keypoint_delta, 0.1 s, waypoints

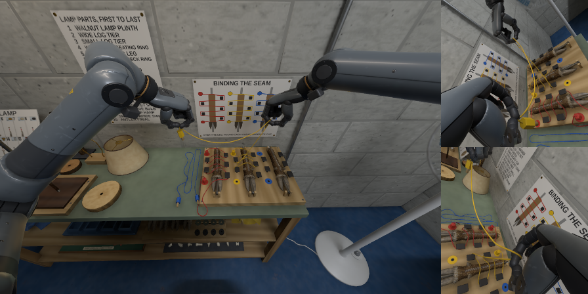R 183 269 441, 0 100 0, -73 0 69, 0, tips 16 40 107, 24 49 108, 6 45 63, -14 43 56. L -128 250 400, -8 96 25, -87 5 -48, 0, tips 17 -40 108, 24 -50 109, 6 -45 63, -14 -43 56. Base. Head 0 40. Camera 1287, 0 64 77, 100 0 0

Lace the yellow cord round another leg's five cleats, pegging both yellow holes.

R501500500500500500500500500t502506497i499494496m500500500r500499500 L500500500t501493496i499507495m500500500r500500500 B500500500 E497500
